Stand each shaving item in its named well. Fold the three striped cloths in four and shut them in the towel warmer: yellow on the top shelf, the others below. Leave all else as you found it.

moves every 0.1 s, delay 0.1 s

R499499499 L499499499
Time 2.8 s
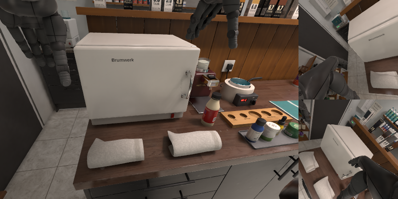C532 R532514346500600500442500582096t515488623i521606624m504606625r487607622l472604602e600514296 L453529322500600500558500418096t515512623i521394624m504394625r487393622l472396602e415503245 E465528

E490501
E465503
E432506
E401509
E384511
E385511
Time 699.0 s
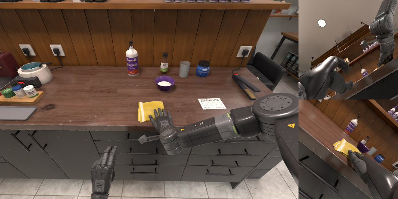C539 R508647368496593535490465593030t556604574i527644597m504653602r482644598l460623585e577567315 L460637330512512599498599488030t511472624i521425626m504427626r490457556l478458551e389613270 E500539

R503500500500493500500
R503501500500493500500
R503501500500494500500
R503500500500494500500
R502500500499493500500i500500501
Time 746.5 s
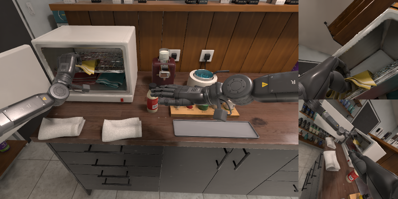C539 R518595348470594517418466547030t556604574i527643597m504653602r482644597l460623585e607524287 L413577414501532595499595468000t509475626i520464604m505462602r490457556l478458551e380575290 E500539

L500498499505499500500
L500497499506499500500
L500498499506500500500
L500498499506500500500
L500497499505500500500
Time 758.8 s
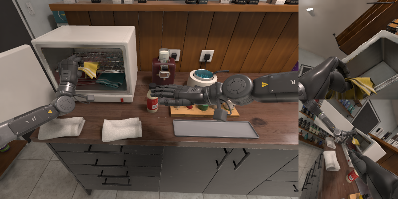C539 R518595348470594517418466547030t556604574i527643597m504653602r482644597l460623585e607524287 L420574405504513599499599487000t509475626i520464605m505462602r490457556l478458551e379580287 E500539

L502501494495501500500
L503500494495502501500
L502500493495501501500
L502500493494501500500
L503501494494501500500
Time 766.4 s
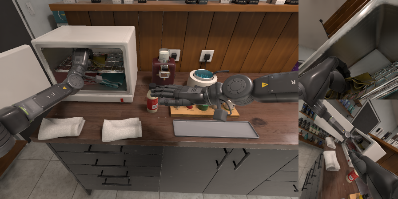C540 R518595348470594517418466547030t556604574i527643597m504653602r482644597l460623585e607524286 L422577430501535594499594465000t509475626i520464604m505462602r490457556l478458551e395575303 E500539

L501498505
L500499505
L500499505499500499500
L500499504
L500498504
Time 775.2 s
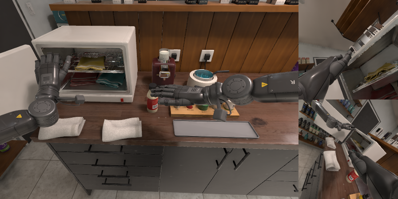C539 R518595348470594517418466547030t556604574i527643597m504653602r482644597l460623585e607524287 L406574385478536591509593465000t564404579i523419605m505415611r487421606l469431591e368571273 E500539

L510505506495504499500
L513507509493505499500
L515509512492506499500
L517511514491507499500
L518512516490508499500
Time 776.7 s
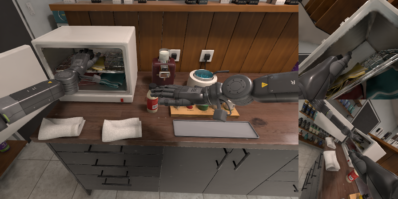C539 R518595348470594517418466547030t556604574i527643597m504653602r482644597l460623585e607524286 L424585421501562578499578438000t564405580i523420605m504416611r487421606l468431591e386569297 E500539

L502510510500500500500
L501507504
L500503501500500500500
hold
L500499499
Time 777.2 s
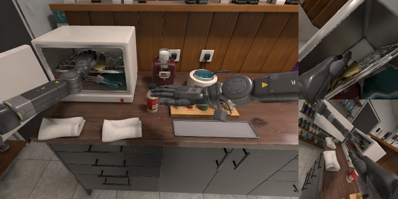C540 R518595348470594517418466547030t556604574i527643597m504653602r482644597l460623585e607524286 L424589425501563578499578437000t564405580i523420605m504416611r487421606l468431591e391571301 E500539

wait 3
L500500499
hold
L500500499
L500500499
L500501499
L500501498
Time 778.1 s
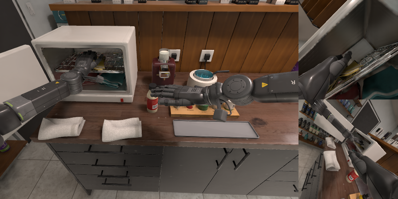C540 R518595348470594517418466547030t556604574i527643597m504653602r482644597l460623585e607524286 L424590426501562578499578438000t564405580i523420605m504416611r487421606l468431591e392572301 E500539

hold
L500500499
L500500499
L501501499
L501500499501500500500
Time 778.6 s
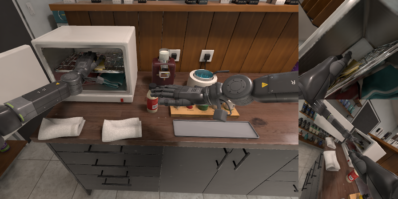C539 R518595348470594517418466547030t556604574i527643597m504653602r482644597l460623585e607524286 L424591426501563578499578437000t564405580i523420605m504416611r487421606l468431591e392573301 E500539

L500500499
L500501499
hold
L500501498
L500501498
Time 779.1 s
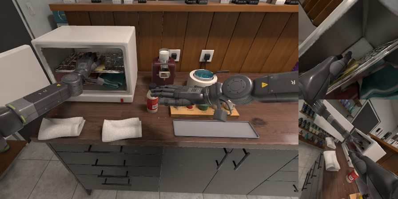C540 R518595348470594517418466547030t556604574i527643597m504653602r482644597l460623585e607524286 L424592426501562578499578438000t564405580i523420605m504416611r487421606l468431591e392574301 E500539

hold
hold
hold
L500499500
L500500501500501500500
L500500503
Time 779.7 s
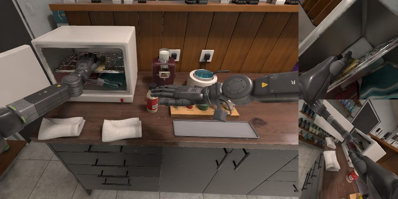C539 R518595348470594517418466547030t556604574i527643597m504653602r482644597l460623585e607524286 L424593426501562578499578438000t564405580i523419605m504416611r487421606l468431591e392574301 E500539

L500500503
L501499504r500501500
L501499504
L500499504
L500499504r500501499
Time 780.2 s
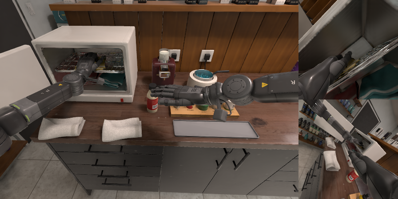C539 R518595348470594517418465547030t556604574i527643597m504653602r482644597l460623585e607524287 L424593428502562578498578438000t564405580i523419605m504416611r487421606l468431591e394575302 E500539

L500499504
L500499503
L500499502
L500499501
Lr501501501
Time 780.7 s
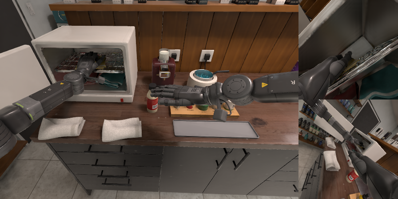C539 R518595348470594517418466547030t556604574i527643597m504653602r482644597l460623585e607524287 L424593430502562578498578438000t564405580i523419605m504416611r487422605l468431591e396575303 E500539

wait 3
Lr500501500
L500499501498500500500
L500499502r499501500
L501499503497500500500
L501499503497500500500
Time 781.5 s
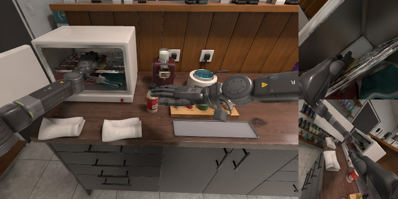C539 R518595348470594517418465547030t556604574i527643597m504653602r482644597l460623585e607524287 L424593431502563577498577437000t564405580i523419605m504416611r487422606l468431591e397574304 E500539

L500499503497500500500
L500499503497499500500
L500499503r500500501
L500499502498500500500
hold
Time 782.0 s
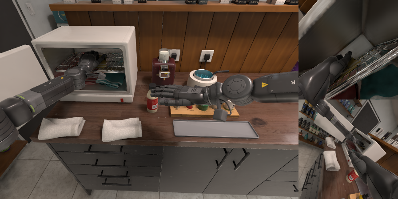C539 R518595348470594517419465547030t556604574i527643597m504653602r482644597l460623585e607524287 L424593433501567574499574433000t564405580i523419605m504416611r486422606l468431591e399570306 E500539

hold
L500500499
Lr501501500
L500499499
L500493499501500499500m501501500
L500487498503500499500
L499482492505500499500r500501499
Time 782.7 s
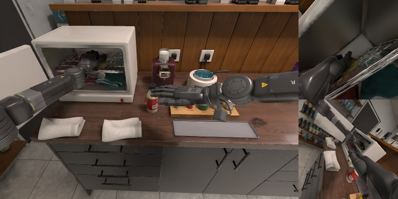C539 R518595348470594517418466547030t556604574i527643597m504653602r482644597l460623585e607524287 L424592433501567574499574433000t564405580i523419605m505416611r487422606l468431591e399569306 E500539

L498481484505500500500r500500499e483498490
L498484474505500500500m499500500e475498483
L497488467504499500500
L496495464503499500500
L495496463503498500500
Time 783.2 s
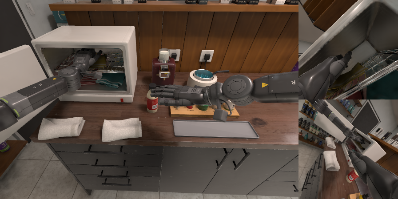C540 R518595348470594517418465547030t556604574i527643597m504653602r482644597l460623585e607524286 L424585424501561579500579439000t564405580i523419605m505416611r487422605l468431591e389569300 E500539

L494499464502498500500
L493498463502497500500e478499477
L493498464
L494498464501497500500
L491498464501496500500
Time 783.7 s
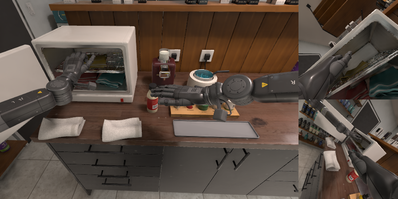C539 R518595348470594517418466547030t556604574i527643597m504653602r482644597l460623585e607524287 L420583406498558582502582442000t564405580i523419605m504416611r487422605l468431591e377570287 E500539

L489497466502495500500
L482495470502493500500
L479494474502491500500
L479494479501490500500e491493486
L482495483501492500500
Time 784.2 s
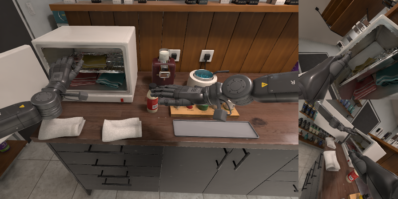C539 R518595348470594517418466547030t556604574i527643597m504653602r482644597l460623585e607524287 L413582390489555583508583446000t564405580i523419605m504416611r487422605l468431591e369570276 E500539

L487495487501494501500
L492497490500496501500
L496497495
L499498498500499500500
hold
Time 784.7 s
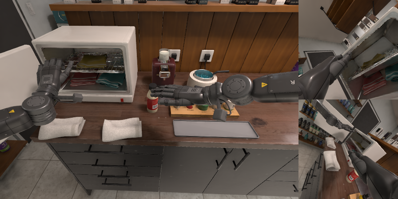C539 R518595348470594517418466547030t556604574i527643597m504653602r482644597l460623585e607524287 L406580384481554582513584447000t564405580i523419605m504416611r487422605l468431591e367568272 E500539

hold
hold
B496500500
B486501500
B471502500
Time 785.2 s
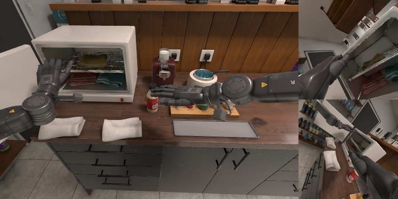C540 R518595348470594517418466547030t556604574i527643597m504653602r482644597l460623585e607524286 L406581384480554582513584447000t564405580i523419605m504416611r487422605l468431591e367568271 E500539

B458503500
B448503500
B443503501
B444503501
B450503500
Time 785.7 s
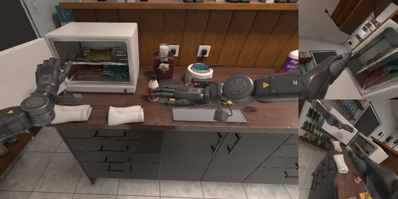C539 R518595347470594518418465546030t556604574i527643597m504653602r482644597l460623585e608523290 L406579384480554582513584448000t564405580i523419605m504416611r487422605l468431591e367568275 E500539

B461503500
B474502500
hold
hold
hold
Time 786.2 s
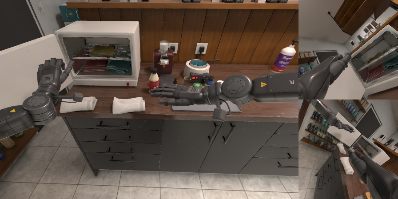C539 R518595349470594518418465546030t556604574i527643597m504653602r482644597l460623585e607524289 L406580385481554582513584448000t564405580i523419605m504416611r487422605l468431591e367568274 E500539

hold
hold
hold
hold
hold
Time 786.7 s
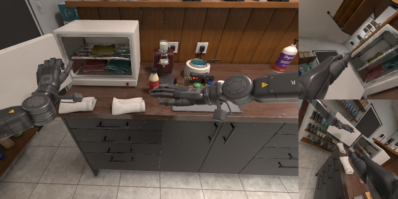C539 R518595348470594517418465546030t556604574i527643597m504653602r482644597l460623585e607524287 L406580384481554582513584448000t564405580i523419605m504416611r487422605l468431591e367568272 E500539

hold
hold
hold
E511497
E536489
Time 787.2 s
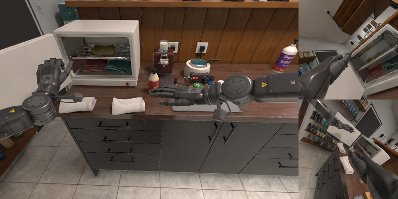C539 R518595348470594517419466547030t556604574i527643597m504653602r482644597l460623585e607524287 L406580384481554582513584447000t564405580i523419605m504416611r487422605l468431591e367568272 E500539

E566480
E588474
E589474
E569480
hold
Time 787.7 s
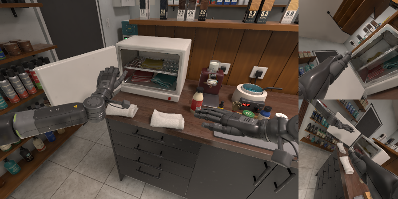C533 R557597332478594526440466572030t556604574i527643597m504653602r482644597l460623585e619526244 L465582405510554583494584446000t564405580i523419605m504416611r487422605l468431591e389570314 E520533

hold
hold
hold
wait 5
L500500498499500499500
L500501498498500499500
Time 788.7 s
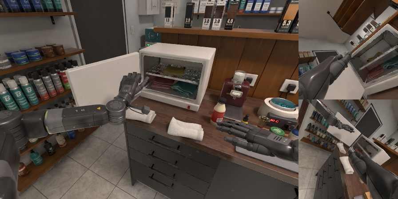C532 R566597326481594528447466578030t556604574i527643597m504653602r482644597l460623585e620526232 L482583407518554582489584447000t564405580i523419605m504416611r487422605l468431591e397570324 E526531

L500502498497500499500e500505499
L501502498496501498500e499507498
L501504498495501497500e500510498
L500504498494501497500e500508498
L500506497494501497500e499509497
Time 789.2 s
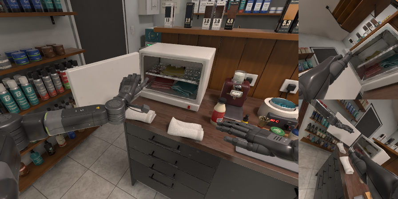C532 R566597326481594528447466578030t556604574i527643597m504653602r482644597l460623585e620526232 L482585407521559578491580441000t564405580i523419605m504416611r487422605l468431591e397573323 E526531

L499505497493501497500e499509497
L499506496492501496500e499512496
L499505496492501495500e498512495
L498506495492501495500e497512494
L496506495492502494500e497513493
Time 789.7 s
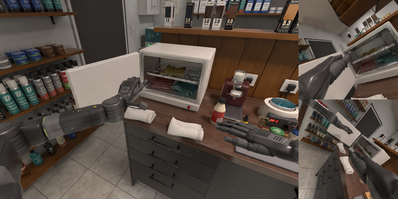C532 R566598326481594528447466578030t556604574i527643597m504653602r482644597l460623585e620527232 L482589406527567569496572431000t564405580i523419605m504416611r487422605l468431591e396578321 E526531

L495505495491502494500e495514491
L493504495491502493500e494513490
L492502494492502493500e494513489
L490502494492502492500e493514488
L489500494492503492500e493514487
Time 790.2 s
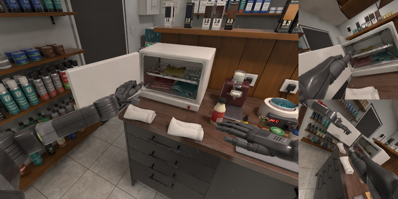C532 R566598326481594528447466578030t556604574i527643597m504653602r482644597l460623585e620527232 L479592403537573557501561421000t564405580i523419605m504416611r487422605l468431591e394585317 E526531

L486499494493503491500e492513485
L484496493494502491500e491512484
L481494493494502491500e491511483
L480492493495502491500e491511482
L477490493497501491500e490509481
